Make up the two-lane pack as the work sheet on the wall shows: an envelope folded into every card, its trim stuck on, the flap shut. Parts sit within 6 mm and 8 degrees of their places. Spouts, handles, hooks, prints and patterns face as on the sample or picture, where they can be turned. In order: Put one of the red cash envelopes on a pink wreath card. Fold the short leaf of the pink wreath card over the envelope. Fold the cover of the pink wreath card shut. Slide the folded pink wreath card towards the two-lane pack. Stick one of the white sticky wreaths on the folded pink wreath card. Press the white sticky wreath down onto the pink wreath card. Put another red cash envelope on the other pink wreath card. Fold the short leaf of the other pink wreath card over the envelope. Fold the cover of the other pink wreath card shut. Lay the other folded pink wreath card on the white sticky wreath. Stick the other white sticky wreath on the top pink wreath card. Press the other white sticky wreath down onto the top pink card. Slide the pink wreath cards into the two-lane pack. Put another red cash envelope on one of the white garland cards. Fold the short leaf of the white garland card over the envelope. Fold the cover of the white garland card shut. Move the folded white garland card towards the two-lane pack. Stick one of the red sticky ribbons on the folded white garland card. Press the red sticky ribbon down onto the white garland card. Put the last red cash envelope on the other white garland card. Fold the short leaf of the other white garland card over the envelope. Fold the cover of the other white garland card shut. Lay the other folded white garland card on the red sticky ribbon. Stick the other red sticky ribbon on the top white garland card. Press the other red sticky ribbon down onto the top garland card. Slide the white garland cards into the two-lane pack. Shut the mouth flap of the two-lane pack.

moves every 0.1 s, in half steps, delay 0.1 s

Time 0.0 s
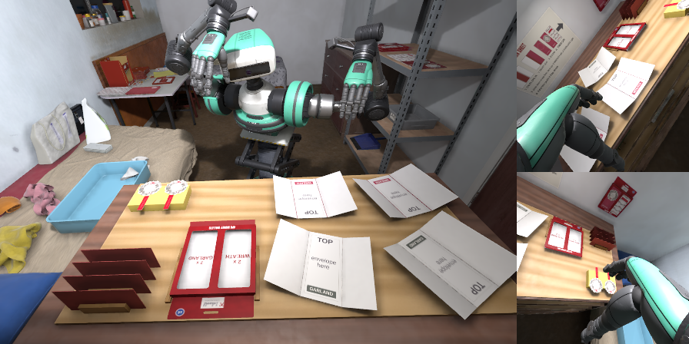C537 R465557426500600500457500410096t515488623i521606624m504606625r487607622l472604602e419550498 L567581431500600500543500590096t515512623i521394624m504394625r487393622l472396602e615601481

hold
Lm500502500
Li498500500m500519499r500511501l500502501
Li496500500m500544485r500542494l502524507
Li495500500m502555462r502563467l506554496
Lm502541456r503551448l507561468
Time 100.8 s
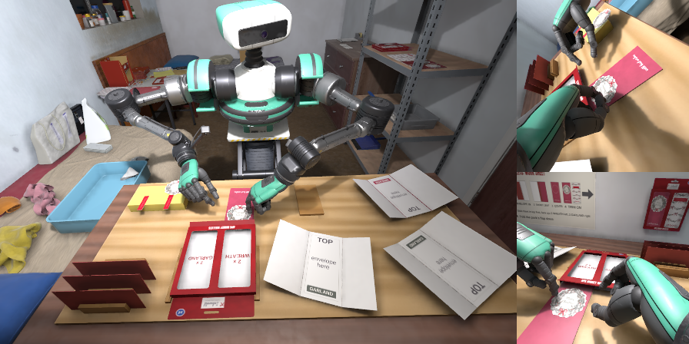C537 R456621374553581473488476404014t515526624i515567626m506544574r490541566l479540560e367579462 L496630367505600492600494498000t533422594i527400624m506460564r491462558l478462554e583584420

R440440453525500541500 L482518501
R435450425519498540500 L496522501i501496499
R432470408514496534500 L506520499e505500503
R427484400509496533500 L508518501
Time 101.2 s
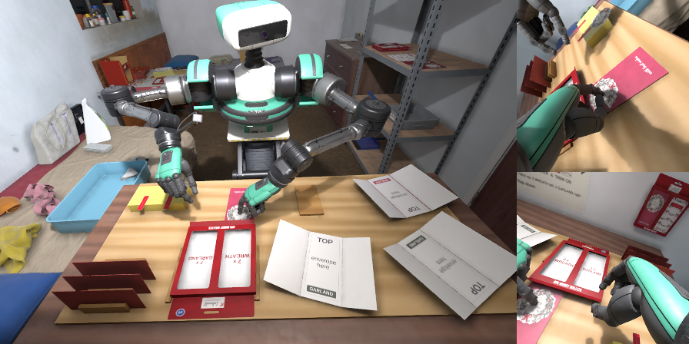C537 R443611363528595486492488401014t515526624i515567626m506544574r490541566l479540560e370574452 L493633367505600491600495498000t533422594i529390622m506460564r491462558l478462554e582585419

R422496395509498531500
R420500393509498531500
R422502393507498533500 L500512500i500503501
R425504397508498535500 L498506500
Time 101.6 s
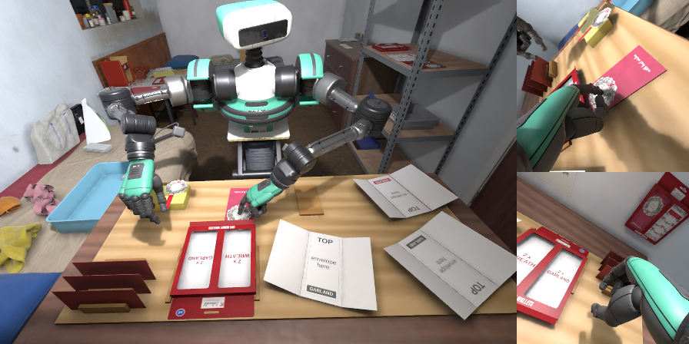C537 R429610346511599493496493400014t515526624i515567626m506544574r490541566l479540560e376573442 L494634367503600491600496498000t533422594i529388620m506460564r491462558l478462554e583585420

R428508402508498537500 L496494501i500504501
R437510413508496535500e559486440 L490482502i500504501
R453508435505498530500 L486478502
R471502460501498520500 L480484503i500500501
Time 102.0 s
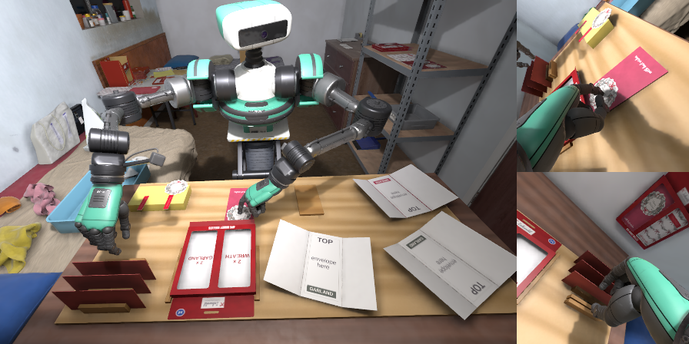C537 R413611325485599501500500400014t515526624i515567626m506544574r490541566l479540560e389570427 L492632367505600492600495498000t533422594i529391621m506460564r491462558l478462554e581583418

R485502484 L474496502i500499500
L472508502i500499500
L482518501
R500502500 L496524501
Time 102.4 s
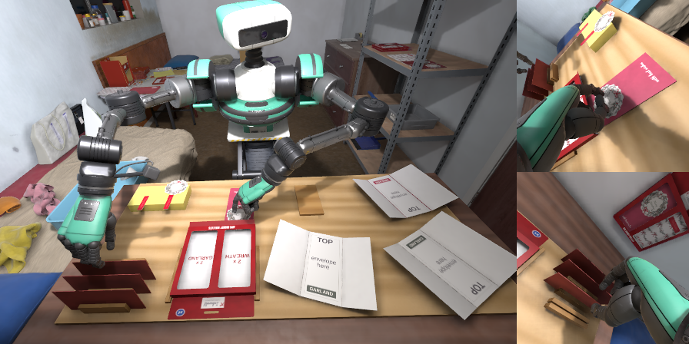C537 R410611322479598501500501400014t515526624i515567626m506544574r490541566l479540560e391570425 L488632368506599492600494498000t533422594i529391622m506460564r491462558l478462554e578584417

L506520499
L508516501
hold
hold
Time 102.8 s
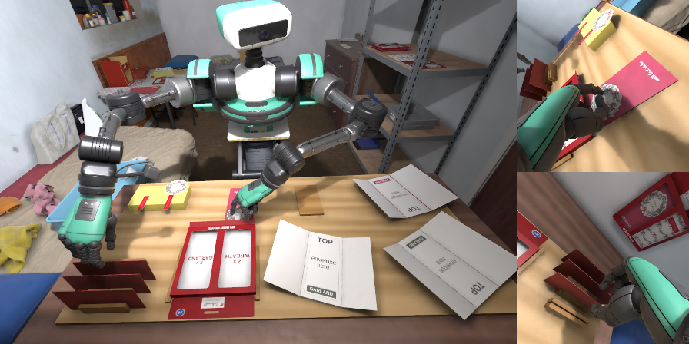C537 R410611322479598500500500400014t515526624i515567626m506544574r490541566l479540560e391570425 L488634368504600491600496498000t533422594i529387620m506460564r491462558l478462554e578585418

hold
L500506502i499504501
L496492503i499505502
L496480501i499506502
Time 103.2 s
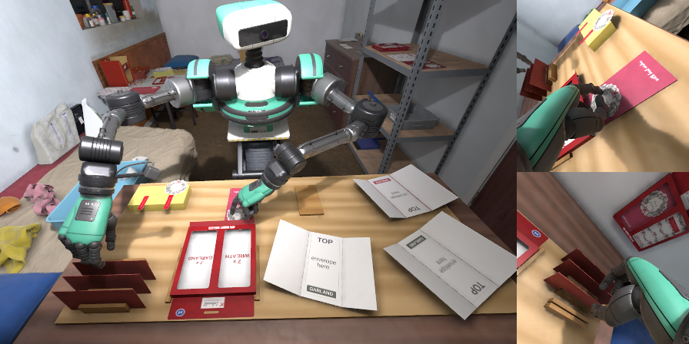C537 R410611322479598500500500400014t515526624i515567626m506544574r490541566l479540560e391571425 L488633368504600492600496498000t533422594i529388621m506460564r491462558l478462554e578585417

L502470500
L518464499i501500500
L544452499i501498499
L561448498e541474518
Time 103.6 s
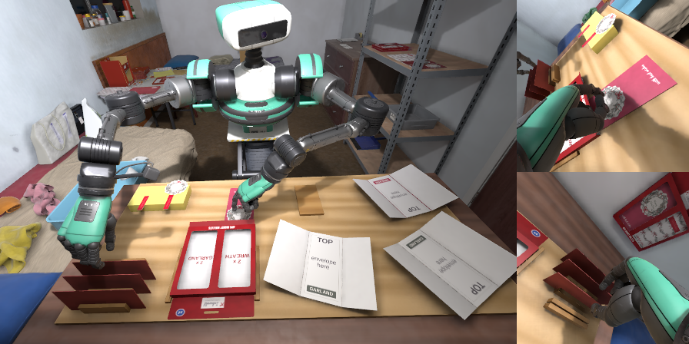C537 R410611322479598500500500400014t515526624i515567626m506544574r490541566l479540560e391570425 L491626368505599491600494498000t533422594i529392622m506460564r491462558l478462554e580582418

L561456498
L544472499i500499500
L522488498
L506496499
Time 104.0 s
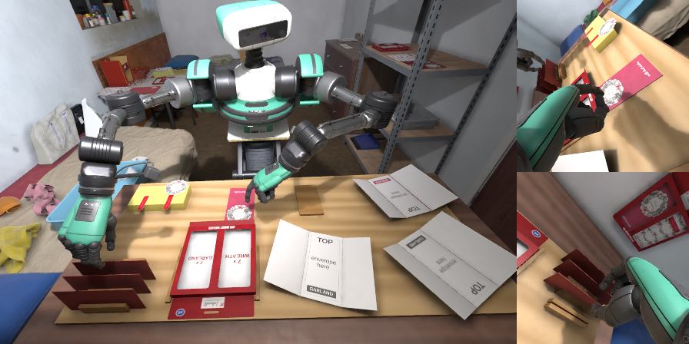C537 R410611322479598500500500400014t515526624i515567626m506544574r490541566l479540560e391571425 L500620367505599492600495498000t533422594i529390621m506460564r491462558l478462554e587579421

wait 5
R500498502
hold
hold
hold
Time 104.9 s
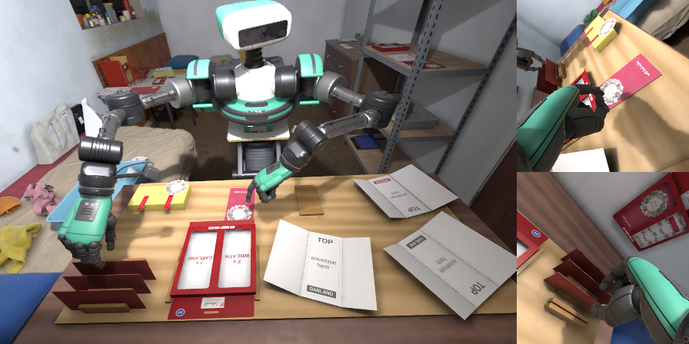C537 R410611322479598500500500400014t515526624i515567626m506544574r490541566l479540560e391571425 L500620367506599492600494498000t533422594i529390621m506460564r491462558l478462554e586579421

L484506501498500500500
L464516502496500501500
L438528502494500501500
L421536503494500499500
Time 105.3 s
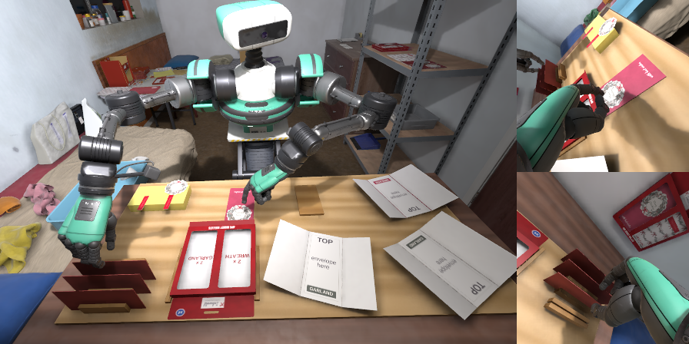C537 R410611322479598500500500400014t515526624i515567626m506544574r490541566l479540560e391571425 L494623367505599489600494498000t533422594i529390621m506460564r491462558l478462554e583580419

L417540503492500499500e448508476
L427538502492500501500e452506481
L454532501494500501500
L480530501
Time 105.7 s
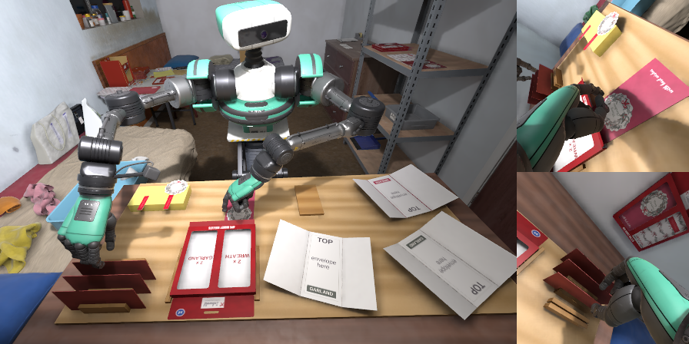C537 R410611322479598500500500400014t515526624i515567626m506544574r490541566l479540560e391570425 L480631367506599485600494498000t533422594i529390621m506460564r491462558l478462554e573582415

R500500502 L500522502
L508512501
L510504500
L510502500
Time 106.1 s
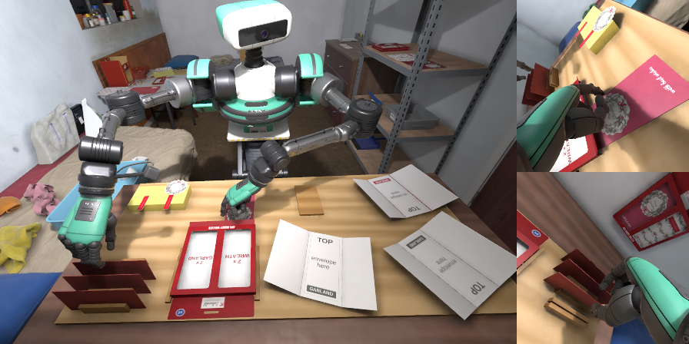C537 R410611322479598500500500400014t515526624i515567626m506544574r490541566l479540560e391570425 L481634367506599485600494498000t533422594i529390621m506460564r491462558l478462554e574584415

hold
L504500499
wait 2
Li500501500
hold
Li499502501
L498494502
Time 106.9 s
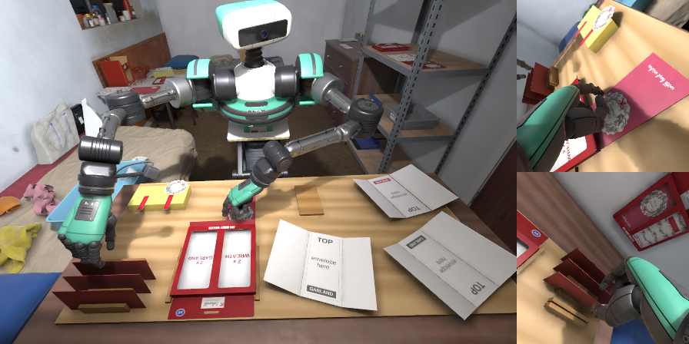C537 R410611322479598500500500400014t515526624i515567626m506544574r490541566l479540560e391570425 L482634367506599485600494498000t533422594i529390621m506460564r491462558l478462554e575584416

L497488507
L500482524498500500500i500501500
L510482549494500501500i500499500
L524486575490500500500
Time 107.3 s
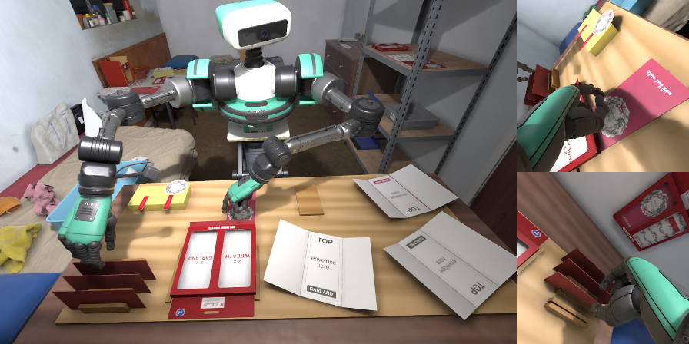C537 R410611322479598500500500400014t515526624i515567626m506544574r490541566l479540560e391570425 L482631372505598483600494498000t533422594i528391622m506460564r491462558l478462554e578583417

L535492594488500500500e570486535
L541494601488500500500e571486541
L541496603490500500500e568488544
L537500591490500500500
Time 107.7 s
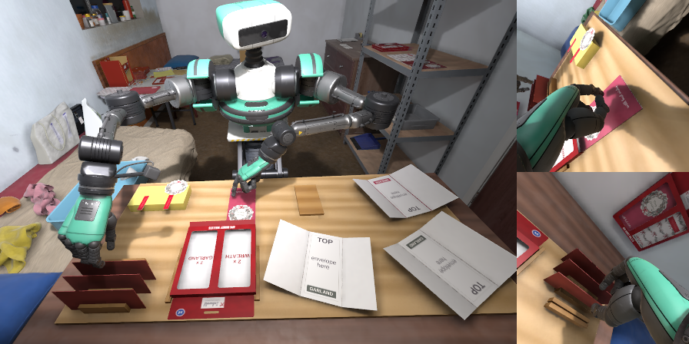C537 R410611322479598500500500400014t515526624i515567626m506544574r490541566l479540560e391570425 L489630390505597475600494499000t533422594i528390622m506460564r491462558l478462554e592580425

L530508574490502500500
L522514547492502499500
L516520524494500499500
L509516503
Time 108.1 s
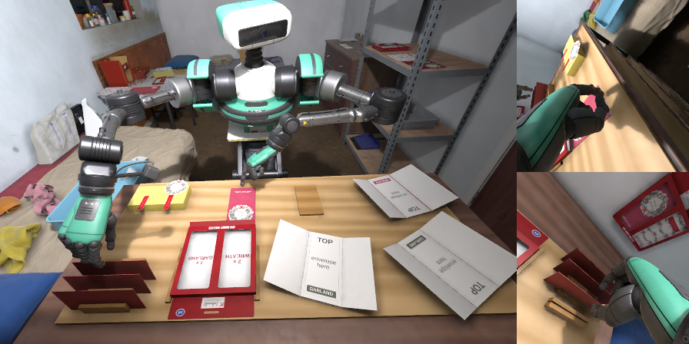C537 R410611322479598500500500400014t515526624i515567626m506544574r490541566l479540560e391570425 L494633401505595469600494499000t533422594i528390622m506460564r491462558l478462554e599581431

L505510491
L502502486
L500500486
L502496489502500500500
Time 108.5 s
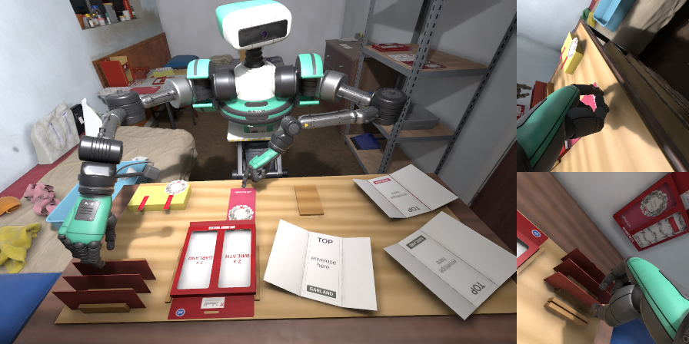C537 R410611322479598500500500400014t515526624i515567626m506544574r490541566l479540560e391570425 L495634399505595468600494499000t533422594i528390622m506460564r491462558l478462554e599582431

L506488499506500499500i501500499
L518472499512500500500
L530452487522498500500
L539444478526498500500
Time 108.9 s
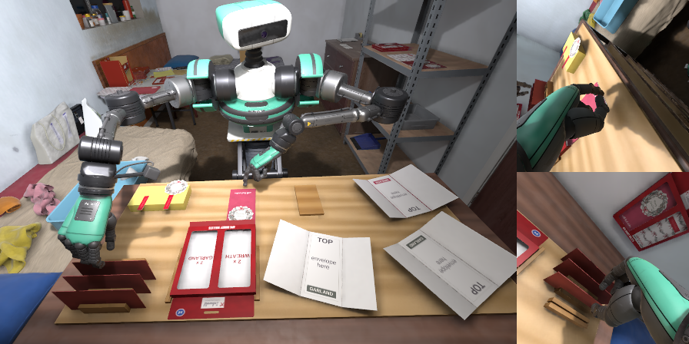C537 R410611322479598500500500400014t515526624i515567626m506544574r490541566l479540560e391570425 L498629398505597476600494499000t533422594i529390621m506460564r491462558l478462554e600580432

L535448476524500500500i499500501
L524466484516500499500
L511484492
L502496498i500501500
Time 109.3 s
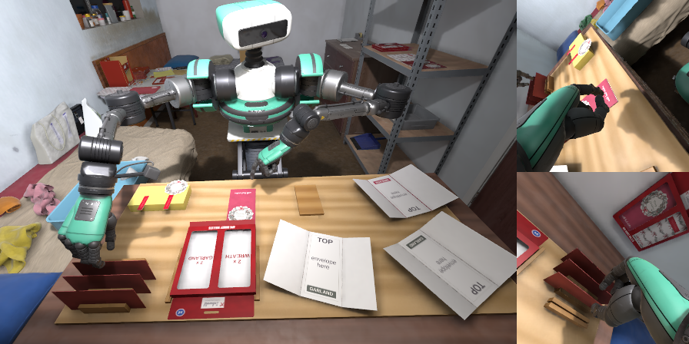C537 R410611322479598500500500400014t515526624i515567626m506544574r490541566l479540560e391570425 L503621395505599488600495498000t533422594i528390622m506460564r491462558l478462554e601577433

hold
hold
hold
Lt499506508i498500500m500500501
Lt497527524i494501502m500499503r500500501l500500501
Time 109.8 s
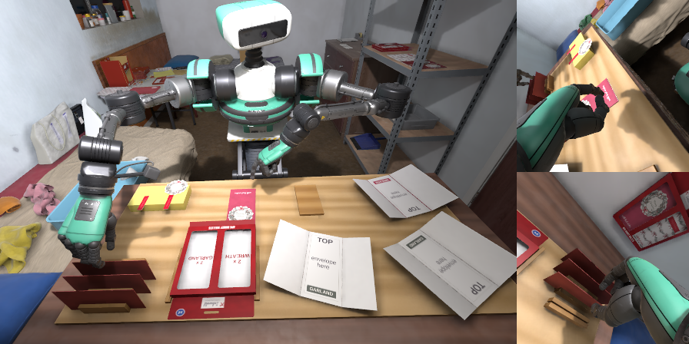C537 R410611322479598500500500400014t515526624i515567626m506544574r490541566l479540560e391570425 L503621395505599488600494499000t533423596i528390621m506460564r491462558l478462554e601577433

Lt490564531i491503502m501499505r500500502l501500502
Lt487574522i490504502m501498508r500499505l501499504
Lt486559507i492504501m500498507l501500502
Lt490534496m500498505l501500502
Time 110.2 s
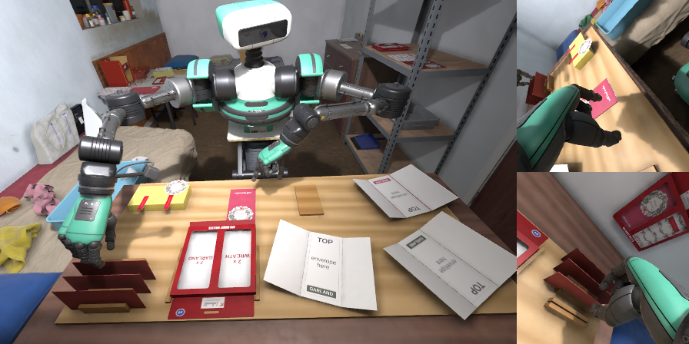C537 R410611322479598500500500400014t515526624i515567626m506544574r490541566l479540560e391570425 L503622395505599488600494499055t520496627i517395624m506458572r491462563l479462557e601577433

Lt495516496
Lm500499501r500499501
R500500500t500504500i500496500 L504498499500500502500t499495501i500503501r499498503l500499502
R500506500t500506500i500494500 L517490495502500510500t500491501i500504501
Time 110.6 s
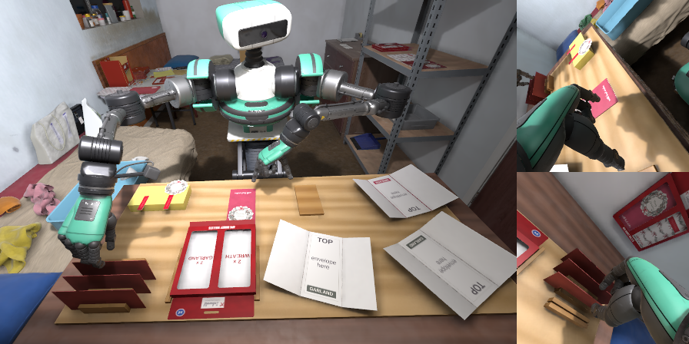C537 R410611322479598500500500400013t515527624i515567626m506544574r490541566l479540560e391570425 L503621395505599488600495498070t515511624i515395624m506457574r490461564l479462559e601577433

R500512500t500506500i500494500 L539480490503500520500i500504501
R502524502t500505500i500494500 L576474480505502534500t500496500i500506501e556508574
R502532502t500505500i501494500 L609474470507502545500t500496500i500507501e564510597
R502534500t500504500i501494500 L633482460508500551500t500495500i500506500
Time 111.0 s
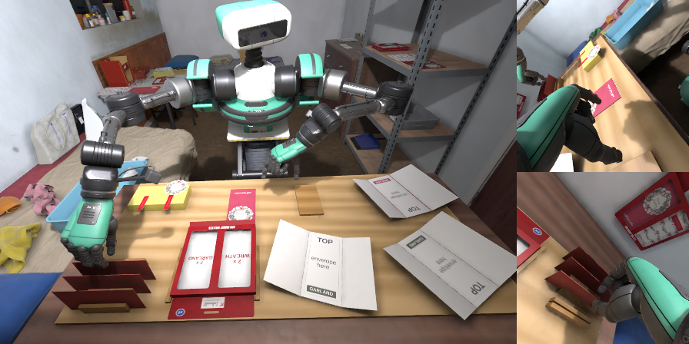C537 R410616322479598501500501400002t515534625i516559626m506544574r490541566l479540560e391572425 L515617392484598492599516498057t515502624i515403626m506456574r490460566l479461560e611579446

R500528500t500505500i501494500 L641494457508500551500t500495500i500504500
R500518500t500505500i501494500 L639504457509500553500t500495500i500504500
R498510500t500505500i500495499 L627510461509502553500t500495500i500505500
R500502500t500505500 L598512470505502546500t500495500
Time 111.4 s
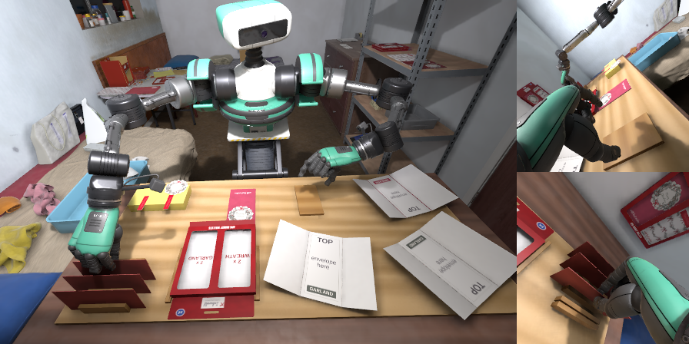C537 R410620322479598500500500400000t515539625i517552626m506544574r490541566l479540560e391574426 L541616383449586497586551500047t515495624i515409626m506456574r490460566l479461560e616582459

Rt501505498i501495498m500500499r500500499l500500499 L566512481503502532500t500496500i500504500
Rt501510496i501493498m500500497r500500497l500500498 L531508491503500516500t500496500i500505500
R498498500t502514494i502490496l501500497 L510502496503500506500t500496500i500505500
R500490500m500500497r500500497 Lt500496500i500505500
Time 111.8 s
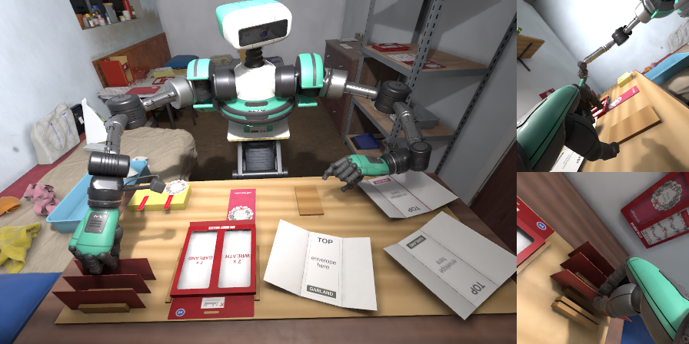C537 R410620322479598500500500400000t515539625i517550625m506544572r490541565l479540558e391574426 L549617381437577498577563500041t515491624i515414625m506456574r490460566l479461560e616585459

R500478500t501512496m500500497r500500497l501501498 Lt500496500i500505500
R502458502m500500497l500500498 Lt500497500i500505500
R507442505500498500500m500500497r500500497l500500498 Lt500497500i500505500
R525438518498492498500 Lt500497500i500505500
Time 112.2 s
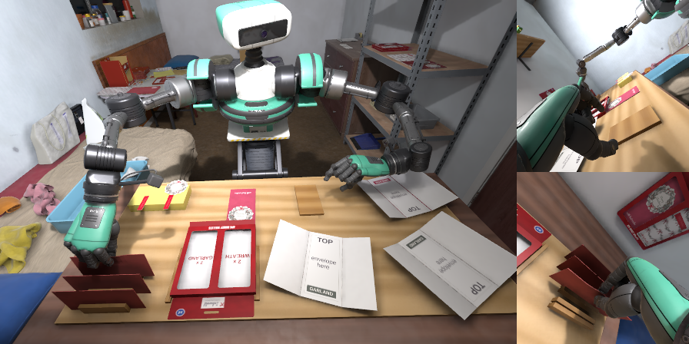C537 R410615322479598500500500400000t515540624i517551625m506544569r490540562l479540555e391572426 L549617381437577499577563501033t515487624i515420625m506456574r490460566l479461560e616585459

R548446535498486498500m500500497r500501497l500501498 Lt500497500i500505500
R576464555497478496500e472488527 Lt500496500i500505500
R598478569495472493500m500500497r500501497l500501498e470492527 Lt500496500i500505500
R610488578494468491500e472500527 Lt500496500i500505500e502494500
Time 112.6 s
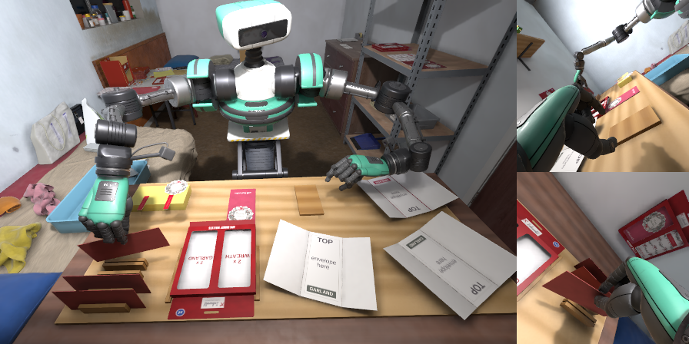C537 R425605331482598495514497401000t515540624i517551625m506544565r490541558l478541553e386569430 L549617381437578499578563501025t515482624i515427626m506456574r490460566l479461560e616585459

R614490577494464491500m500501498r500501498l500501498e479504522 Lt500496500i500505500
R615492575494458491500e484504517 Lt500496500i500505500
R617494574494452489500e490504512 Lt500496500i500505500
R619498570492444487500 Lt500495500i500506500
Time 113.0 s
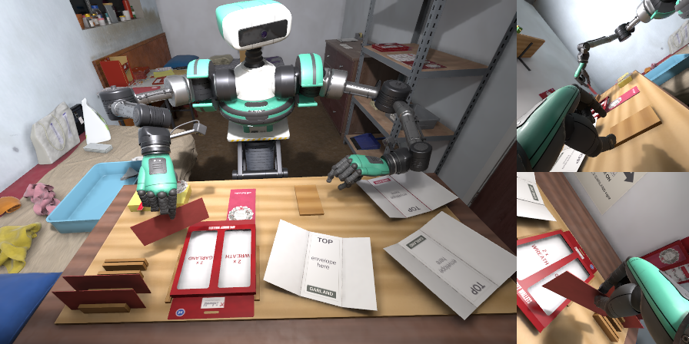C537 R448603346490599486540491409000t515540624i517551625m506545563r490542556l478542551e382570434 L549617381437578499578563501018t515478624i516433626m506456574r490460566l479461560e616584459

R620496566492436485500 Lt500495500i500506500
R620500564491432483500 Lt500495500i500506500
R621498561489432484500 Lt499495500i500506500
R621500560489430482500e517520481 Lt499495500i500506500
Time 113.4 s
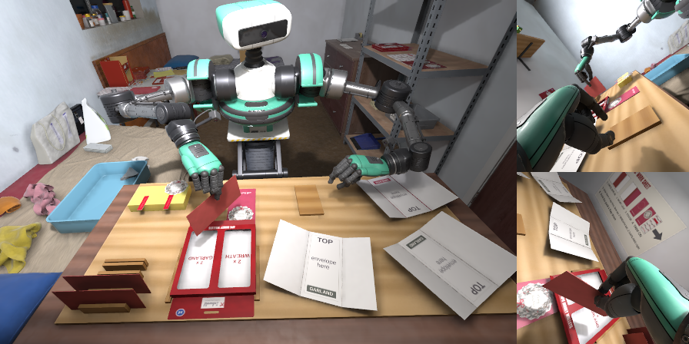C537 R472603359508597479574480436000t515540624i517551625m506545563r490542556l478542551e383573433 L549617381437578499578563501008t515472625i516440626m506456574r490460566l479461560e616584459

R623500559489430482500e528520471 Lt500495500
R621500558489430482500 Lt500495500
R621500560489430484500 Lt500495500
R621500558489430484500 Lt500498500
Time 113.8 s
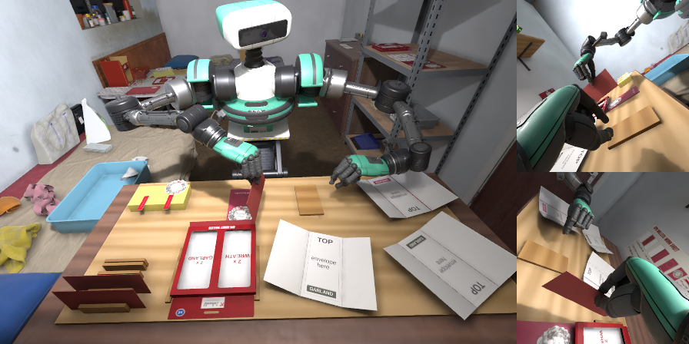C537 R497603371528594481592468479000t515540624i517551625m506545563r490542556l478542551e390578426 L549617381437578499578563501001t515466625i516444626m506456574r490460566l479461560e616584459

R622500555489434484500 Lt500495498i501505498m500500499r500500499l500500499
R618506552490444485500e582542454 Lt500497500i500500499m500500501r501500500
R609514545492456487500t502511496m500500499r500501499e581532461 Lt500498500i500499500m500500501
R582518533495472493500 Lm500500501
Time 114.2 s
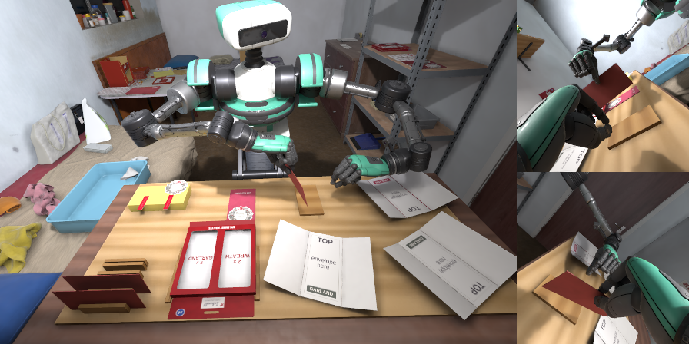C537 R520604382543590489589459518000t515540624i517551625m506545563r490542556l478542551e406586417 L549617381437578499578563501000t515462624i516445625m506456575r490460566l478461559e616584459

R554518520497486496500
R526508508 Lm500500499r499500500
R509504503
hold
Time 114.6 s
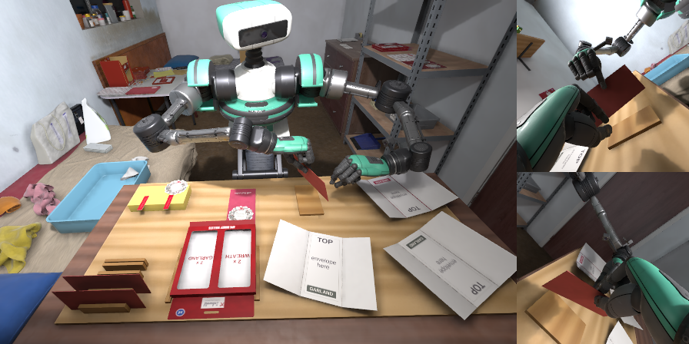C537 R528606384545589491588458524000t515540624i517551625m506545562r490543556l478542551e412588415 L549617381437578499578563501000t515462624i516444625m506456574r490460566l479461559e616584459

hold
B500502500
B500509500
B500519500
B500531499
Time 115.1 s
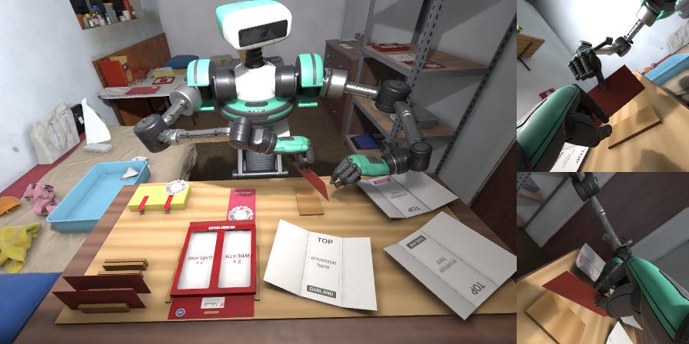C537 R529606384546589491587457524000t515540624i517551625m506545562r490543556l478542551e415588415 L550617381437578499578563501000t515462624i516444625m506456574r490460566l478461559e619584459

B500540499
R506500501 B500549499
B500555500
Rt503511496 B500560499
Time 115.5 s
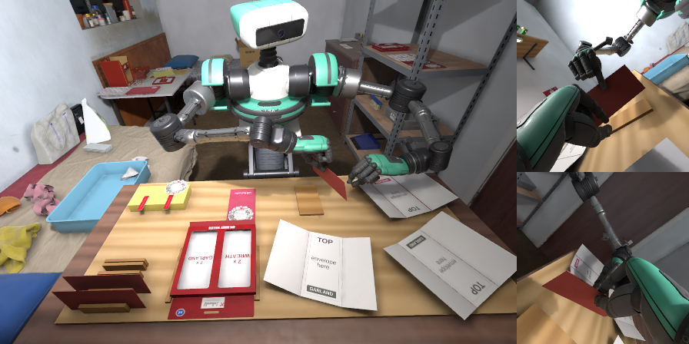C537 R546606384545589491588458523000t515540624i517551625m506545562r490543556l478542551e433588416 L567617381437578499578563500000t515462624i516444625m506456574r490460566l478461559e637584458

B500562499
B500563499
B500562500
B500560499
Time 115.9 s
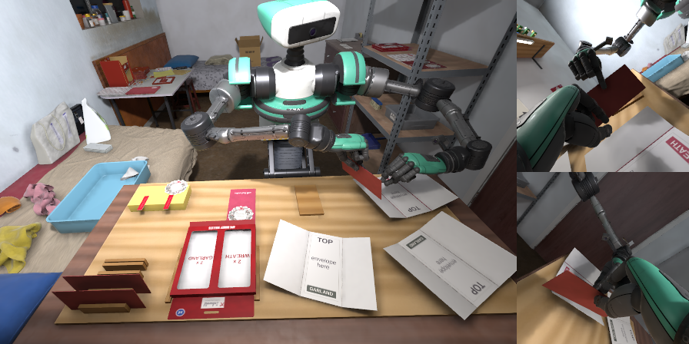C537 R571606384545589490588458523000t516540624i517551625m506545562r490543556l478542551e458588416 L592617381437578499578563500000t515462624i516444625m506456574r490460566l478461559e662584458

B500555499
B500549499
B500540500
L496498501 B500531500
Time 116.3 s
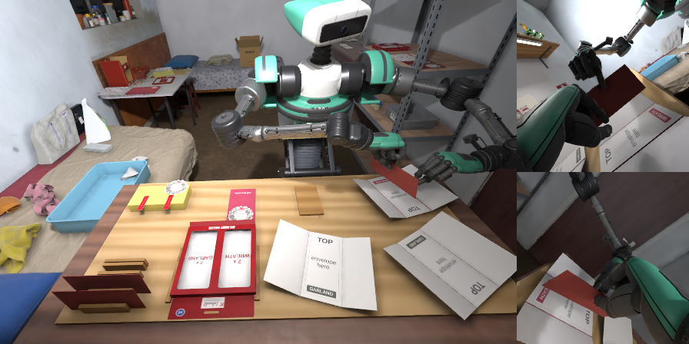C537 R592606384545589490588458523000t516540624i517551625m506545562r490543556l478542551e478588416 L613617381437577499577563500000t515462624i516444625m506456574r490460566l478461559e682584458

B500521500
B500511500
hold
hold
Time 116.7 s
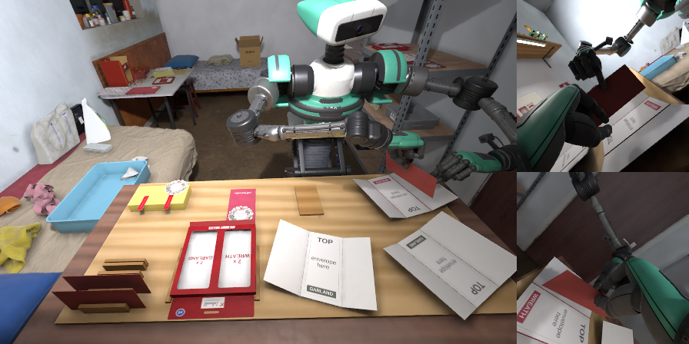C537 R600606384545589490588458523000t516540624i517551625m506545562r490543556l478542551e483588416 L621617381437577499577563500000t515462624i516444625m506456574r490460566l478461559e688584458

hold
hold
hold
R502508502501502496500
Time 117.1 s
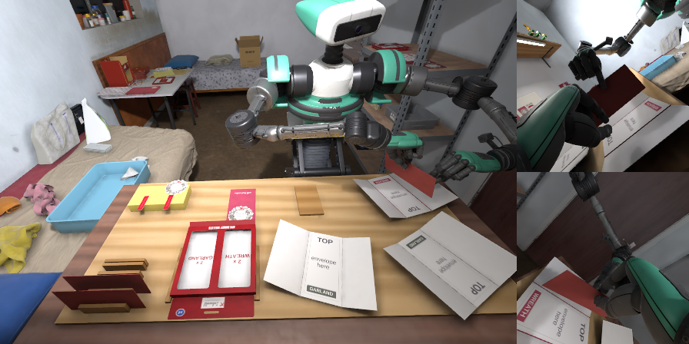C537 R599606384545589490588458523000t516540624i517551625m506545562r490543556l478542551e483588416 L620617381437578499578563500000t515462624i516444625m506456574r490460566l478461559e688584458

R502520502505506491500
R503538504508510485500
R505550505509512480500
R507554507507512483500
